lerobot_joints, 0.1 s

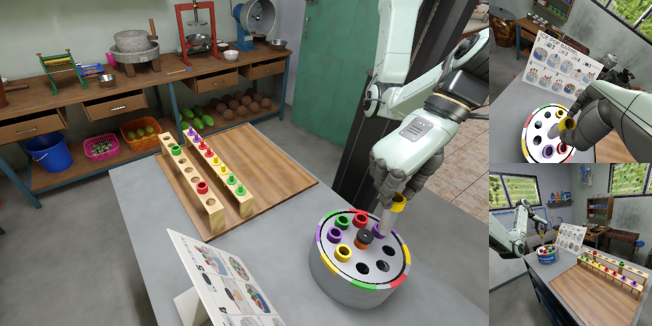R joints -57 25 109 -27 -113 50, 439 432 284, -11 10 -99, 99 -11 -12, 16, tips 19 30 149, 21 76 150, 9 54 76, -14 52 68. Torso joints 818. Camera 840 594 648, -32 -69 -65, -90 43 0
{"j1.pos": -57.2, "j2.pos": 25.1, "j3.pos": 108.7, "j4.pos": -27.1, "j5.pos": -113.1, "j6.pos": 49.9, "grip.pos": 14, "thumb_x.pos": 19.2, "thumb_y.pos": 30.0, "thumb_z.pos": 148.5, "index_x.pos": 20.9, "index_y.pos": 76.3, "index_z.pos": 150.5, "middle_x.pos": 8.6, "middle_y.pos": 54.2, "middle_z.pos": 76.0, "ring_x.pos": -13.5, "ring_y.pos": 52.2, "ring_z.pos": 67.6, "t1.pos": 817.5}

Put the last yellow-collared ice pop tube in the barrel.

{"j1.pos": -59.6, "j2.pos": 23.5, "j3.pos": 105.4, "j4.pos": -26.7, "j5.pos": -109.9, "j6.pos": 55.0, "grip.pos": 1, "thumb_x.pos": 20.2, "thumb_y.pos": 41.1, "thumb_z.pos": 146.1, "index_x.pos": 22.4, "index_y.pos": 64.1, "index_z.pos": 146.9, "middle_x.pos": 8.5, "middle_y.pos": 53.4, "middle_z.pos": 76.4, "ring_x.pos": -13.5, "ring_y.pos": 52.3, "ring_z.pos": 67.7, "t1.pos": 817.5}
